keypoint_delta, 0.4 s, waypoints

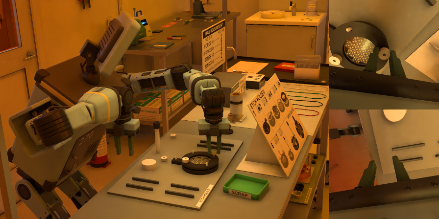R -175 716 1551, 1 100 -1, 94 -1 -34, 38. L 151 767 1640, 0 100 -1, 100 0 -3, 24. Base. Camera 832, -2 34 94, 100 5 0

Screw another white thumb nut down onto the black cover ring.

R500500500 L500507500494500500506500500 B500500500
